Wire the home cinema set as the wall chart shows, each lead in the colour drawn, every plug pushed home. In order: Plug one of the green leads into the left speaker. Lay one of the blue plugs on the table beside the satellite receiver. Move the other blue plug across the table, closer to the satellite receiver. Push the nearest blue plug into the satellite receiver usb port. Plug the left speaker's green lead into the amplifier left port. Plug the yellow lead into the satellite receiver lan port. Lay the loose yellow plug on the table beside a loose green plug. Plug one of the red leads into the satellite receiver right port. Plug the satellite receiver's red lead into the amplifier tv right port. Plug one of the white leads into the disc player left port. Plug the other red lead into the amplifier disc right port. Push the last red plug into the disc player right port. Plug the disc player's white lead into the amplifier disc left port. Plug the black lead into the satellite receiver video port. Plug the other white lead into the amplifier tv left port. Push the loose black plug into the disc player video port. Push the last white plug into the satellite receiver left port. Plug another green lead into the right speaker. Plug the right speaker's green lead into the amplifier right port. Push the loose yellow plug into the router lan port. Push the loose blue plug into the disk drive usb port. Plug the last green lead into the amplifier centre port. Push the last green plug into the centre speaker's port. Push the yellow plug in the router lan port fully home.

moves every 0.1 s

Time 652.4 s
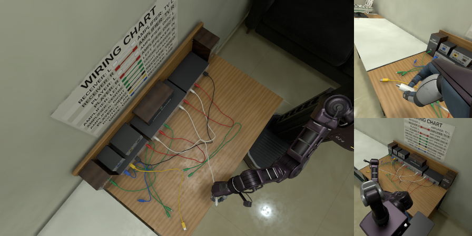C575 R543750224496586450400501510002t514529604i514550605m505538553r491536548l482535543e625747259

Rt501516494i502484493
Rt501514495i501487495
Rt501509498i501492498r500501499
Rt501507498i501494498
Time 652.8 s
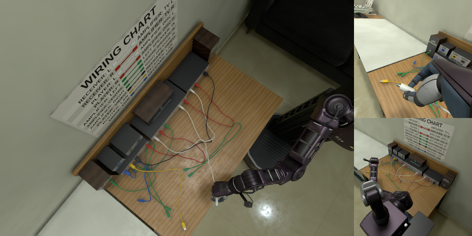C575 R543749224496587450400501510002t514529604i513550605m505538553r491536547l482535543e625745257

Ri501493498m500500501r500500501
R502499500r500499501
hold
hold
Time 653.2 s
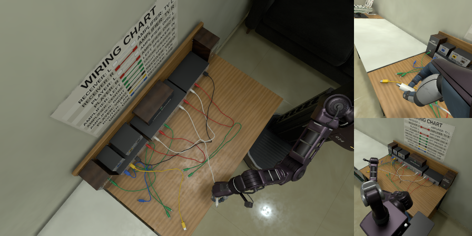C575 R543749224496587450400500510002t514529604i513550605m505538553r492536548l482535543e625745257

hold
hold
B501500499
B505502497
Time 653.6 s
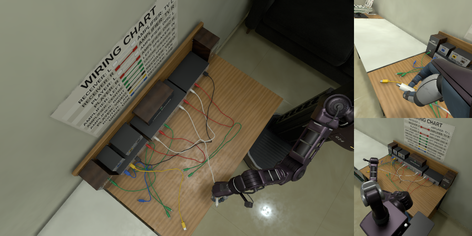C575 R543749224495587450400500510002t514529604i513551605m505538553r492536548l482535543e625745257

B511504493
R501500498 B517506488
B523508483
B530510478
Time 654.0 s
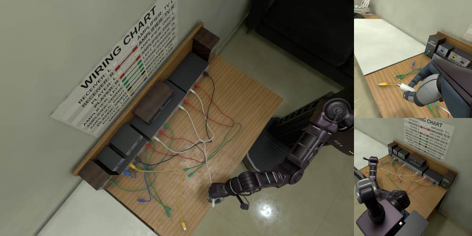C575 R538748223494587450401500513002t514529604i513551605m505538553r492536548l482535543e621745253

B536512475
B541513471
B546514468
B551516464
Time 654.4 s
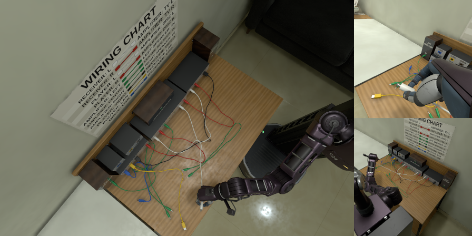C575 R524749220489587451402500522002t514529604i513551605m505538553r492536548l482535543e610745243

B555517461
B558518459
B562519457
B565520455
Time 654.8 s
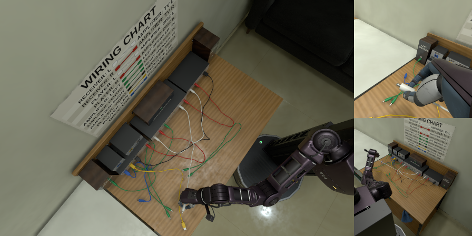C575 R505749218483587453406500534002t514529604i513551605m505538553r492536548l482535543e593745230

B567521453
Rt501508498i501490497 B568521452
Rt501510497i502488496 B569521451
R501499499t501511496i502487495r500501499 B569520452
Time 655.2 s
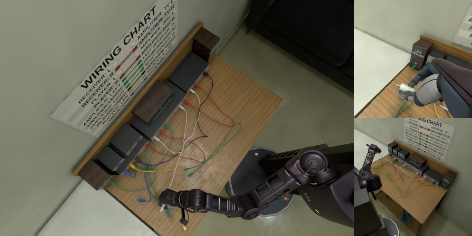C575 R482749218477587456412500547002t514529605i513550605m505538553r492536548l482535543e571745217

Rt502513495i502486494m500500499 B569520452
Rt503515495i503484494 B567520452
Ri503484494 B565520454
B564520455
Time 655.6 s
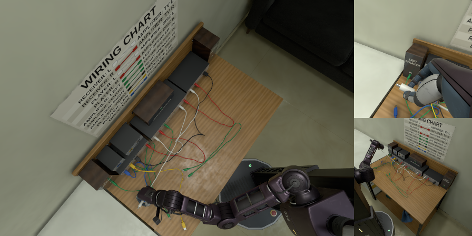C575 R460749222471587460420501560002t514529604i514549605m505538553r492536547l482535543e548745209

Rt502516494 B561519457
B556518460
B552516463
B549515466
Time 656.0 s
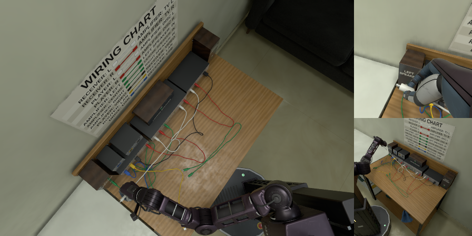C575 R441749228466587464428500569001t514529604i514549605m505538553r492536547l482535543e527745204

B544514470
Rt502514495i502486494 B538512473
Rt501509497i500490496 B532511477
Rt501506498i500493497 B526509481
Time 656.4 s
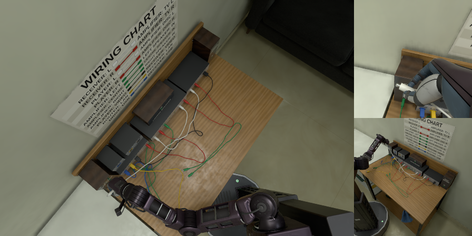C575 R429749234463587467434501575002t514529604i514550605m505538553r492536547l482535543e512745202

Rm500500501 B520507485
Ri501493498r500499500 B514505490
Rr500499501 B508503495
hold
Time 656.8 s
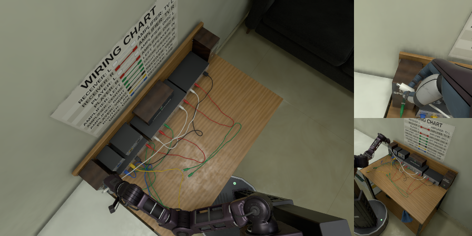C575 R424749236462587468436501577003t515528604i513550605m505538553r492536547l482535543e507745201

hold
hold
hold
hold
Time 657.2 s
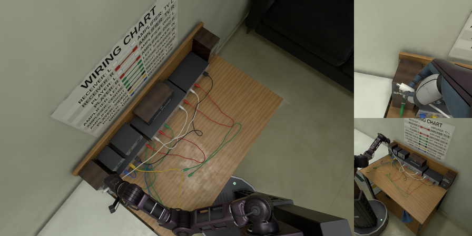C575 R425749236462587468436500577003t515529604i513550605m505538553r492535548l482535543e507745201

R506505503500503500500
R513511508500507500500
R519517512500512500500e512521499
R522520515500515500500e515526503
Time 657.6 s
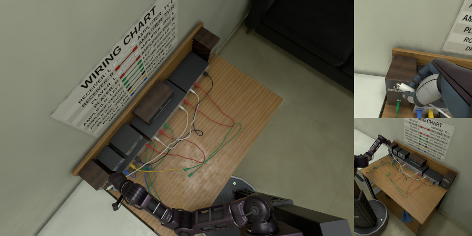C575 R429753239459587472444501583003t515529604i513550605m505538553r492535548l482535543e510750201

R522521516500517500500t500508498i501491497e517526504
R521520514500518500500t500507498i501492497e516523504
R521519513501518500500e515521503
R520519513501518500500i501493498e514518502
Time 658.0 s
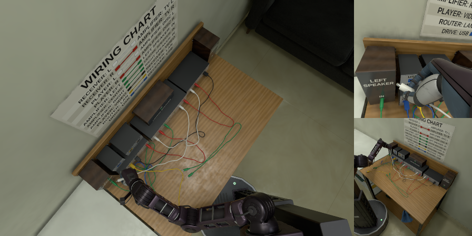C575 R438762246453587484468500595002t514528605i513550605m505538553r492535548l482535543e517761202

R518517512500518500500t500508498i501492498e513514502
R518517512500518500500t500507498i501493498e511511501
R517517512500517500500l500499501e510510499
R517517511500517500500e508508499
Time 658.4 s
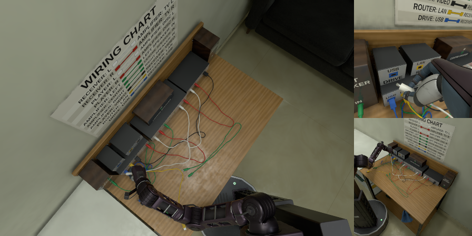C575 R445770252450586497494500600003t514528605i513550605m505538553r492535548l482535543e522766202

R517516511500518500500
R517517511500518500500
R517517511500518499500
R518518512501518499500
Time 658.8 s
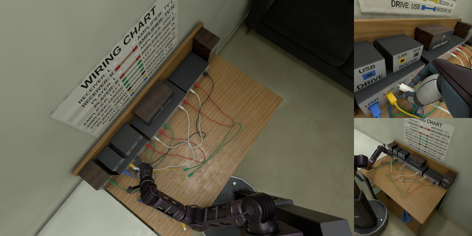C575 R452778258451586510521501598003t514528605i513550605m505538553r492535548l481534544e525768201

R518518513501518500500
R518518513500518500500e502501498
R520520514500518500500e501500498
R519522516500518500500t500508498i501492497e500500502
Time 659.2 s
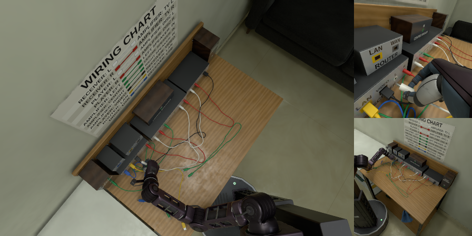C575 R460786265455586523546500589003t514528605i513550605m505538553r492535548l481534544e526769201

R512524519500517500500t500507498
R503525521500515500500
R494520518500509500500i501493498
R489513513t500509497i501491497e491498521
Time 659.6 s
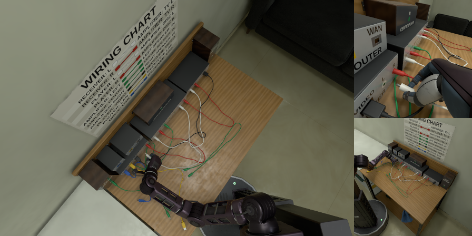C575 R462797274461586532563500577003t514528605i513549605m505538553r492535548l481534544e523768207

R493506506500501500500t501511497i502490497r500501499l501501499e495500515
Rt501512496i502488495
Rt501510497i502489496m500500499l500501499
R501499499t500507498i501492497
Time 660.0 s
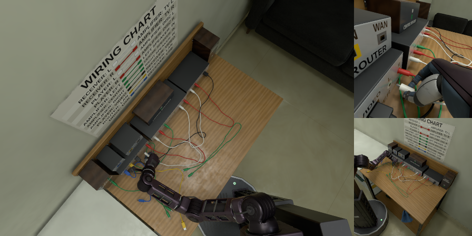C575 R460798275461586532564500577002t514529604i513549605m505538553r492536547l482535543e522768211

Ri501493498m500500501
Rm500500501l500499501
R500499500
hold
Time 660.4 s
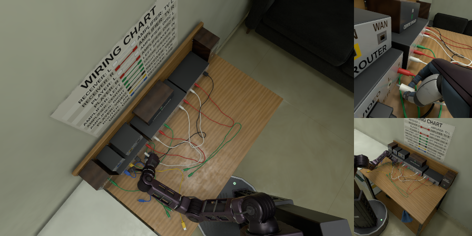C575 R460798275461587532564500577003t514528605i513550605m506538554r492536547l481535543e522768211

R500499500
hold
hold
hold
R497500501497498496500t501508498i501491497
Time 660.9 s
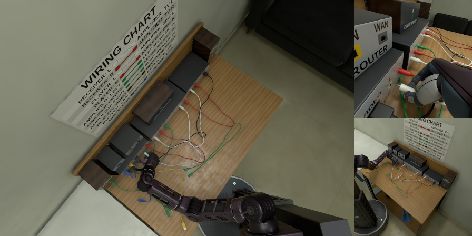C575 R460798276461587532564500577003t514528605i513550605m506538554r492536547l481534544e522768211

R494500504495497492500e485486505
R494500504496498494500l501501499
R496499501t501509497i502490496m500500499
R498499501500501500500i501491497
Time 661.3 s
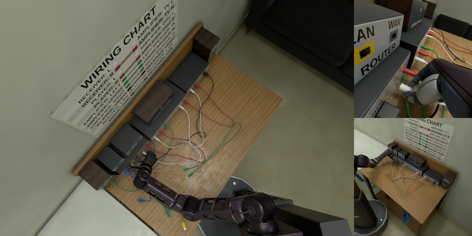C575 R458799277467591526562500579002t514528605i513549605m506538553r492536547l482535543e517764213

R498499501500502500500
R497499501500503500500
R497499501500504500500e493492502
R498499501t502509497i502489496e494493500
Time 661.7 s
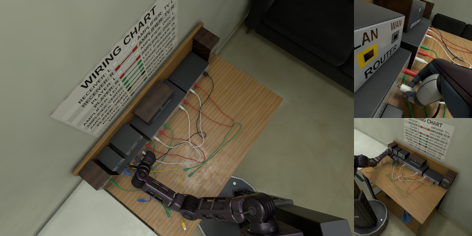C575 R457799278469591527565500576002t513529604i513550605m506538553r492536547l482535543e515762214

Rt503511496i502487495
Rt504514496i503485495
Rt504516495i503484494
Rt505519493i504481491
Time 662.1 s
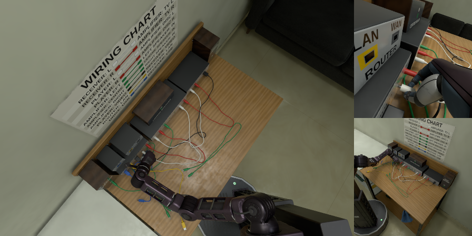C575 R457799278469591528566500575001t513530604i514550605m506538553r492536547l482535543e514761214

R497499500i503479490
R496499501t505519492i504480491
hold
hold
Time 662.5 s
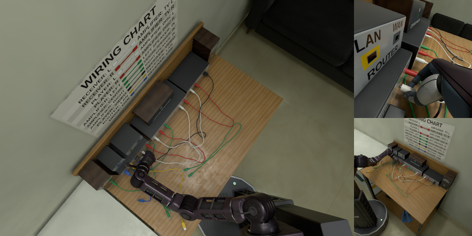C575 R456799278469591527566500575001t513530604i513549605m506538553r492536547l482535543e514760215

hold
R497499502t506524489i505475487
R496499502t506525489
R496499502t506525488i505474486
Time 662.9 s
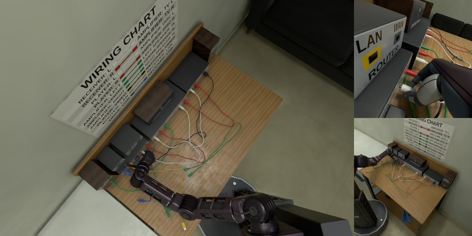C575 R456799278469591527566500575001t512530604i513549605m506538553r492536547l482535543e513760215

R497499502501500501500
hold
R497500502
hold
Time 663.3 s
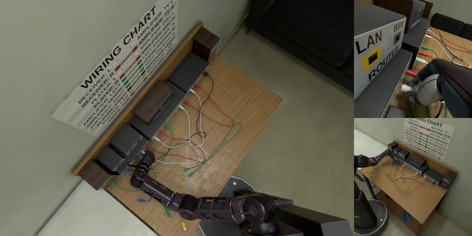C575 R456799278469591528566499575001t512530604i513549605m506538553r492536547l482535543e513760215

hold
R495499502t508527487i506472484
R494499502t508528486i506471483
Rt509528486
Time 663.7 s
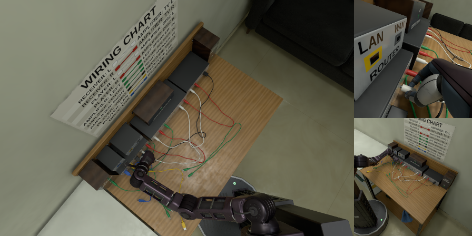C575 R455799278469591528566499575000t512530604i513549605m506538553r492536547l482535543e513760216

hold
R495500503
hold
hold
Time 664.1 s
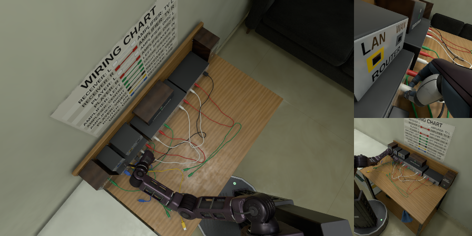C575 R455799279469591528566499575001t513530604i513549605m506538553r492536547l482535543e513759216

hold
R497499501
R496500501
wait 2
R499500502501499501500t507522490i505477489
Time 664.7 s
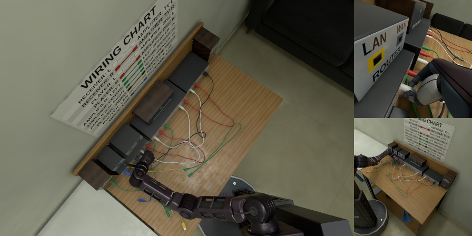C575 R455799279469591528566499575001t513530604i513549605m506538553r492536547l482535543e513759216

R501499502502498502500t502508497i501492497
R502499501502498503500t500499500i500501500
R503499501502497503500t500497500i500504500e508509498
R504497500502497503500t500496500i499505500
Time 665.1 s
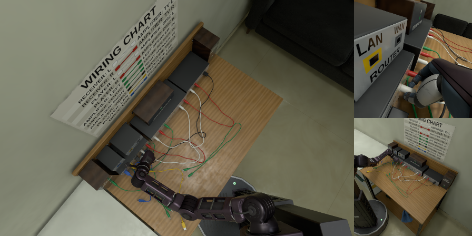C575 R455798279465589529564500577005t512527604i513551605m506538553r492536547l482535543e515762214

R506494498502498503500t501494500i500507500m500499504r500499503l500498502e510511498
R507488494502498502500t501495500i500504501l501498503e510511495
R510484492501498502500t500497500i500502500m500499507r500498505l500499504e509508490
R512479490501498502500t500499500r500500503l500499502e506503482
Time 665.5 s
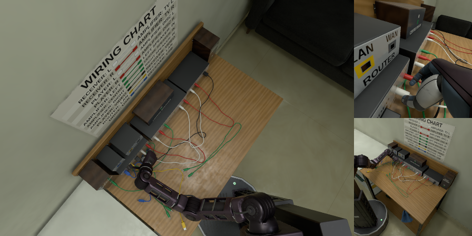C575 R458794277461587530561500579013t513521604i513557606m506536557r492535551l482533546e519766212

R513478490t500501500m500500504r500500503l500500501e504499480
R509485494r500500502l500500501e501498487
Rm500500502
Rr500500501l500500501
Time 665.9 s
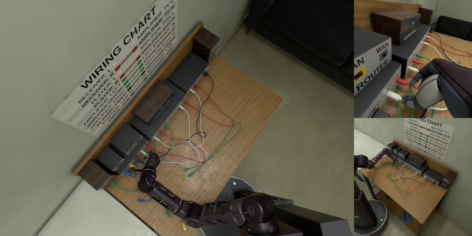C575 R461788275460587530560501580012t513522604i513557605m506536561r492535554l482533547e520766206

Rr500500501l500500501
Rl500500501
Rr500499501l500500501e494489488
R500499499l500500501e488478477
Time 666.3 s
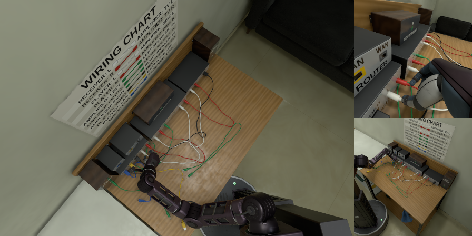C575 R461788275460587530560500580012t513522604i513557605m506536562r492534555l482533548e519764204

R500499498e486472474
Re486471477
Rl501500501e485468481
Re486468485
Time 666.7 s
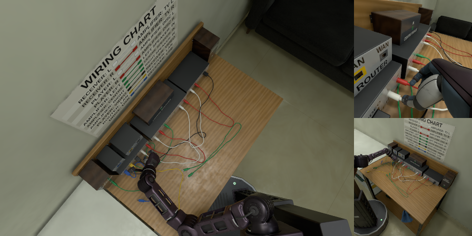C575 R461788275460587530560500580012t513522604i513557605m506536562r492534555l482533549e513752194

Re486467489
Re487467492
Re488468496
Re488468500
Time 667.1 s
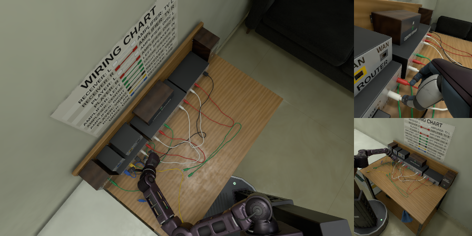C575 R461788275460587530560500580012t513522604i513557605m506536562r492534555l482533550e507738191

Re489468502
Re490468504
Re491472507
Re492473509
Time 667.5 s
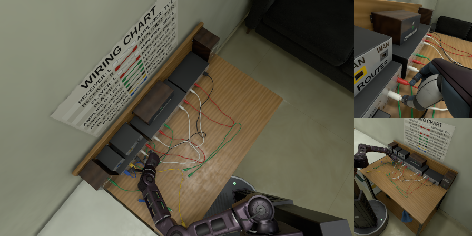C575 R461788275460587530560500580012t513522604i513557605m506536562r492534555l482533550e503724193

Re493476510
R501499499e494480510
Re495480511
Re495482512
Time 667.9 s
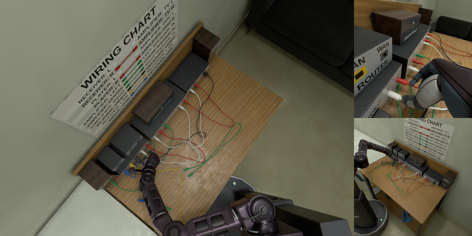C575 R461788275460587530560500580012t513522604i513557605m506536562r492534555l482533550e500715197

R501499499e495483512
R503497498t500501500
R506489496t500510498i501491498m500501499r500500499l500500499
R510481492t500502500i500499500m500501500r499500500l500499500e502471500
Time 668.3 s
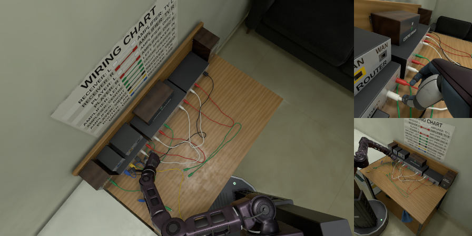C575 R462787274460587530560500580009t513524604i513555605m506536562r492534555l482533550e499709199

R515470488t501513497i502488497m500500499r500500499l500500499e505457499
R519462486t499496501i499503501m500500501r500500501l500500501e510454493
R522457484e515452491
R523456483t499493502e520450491
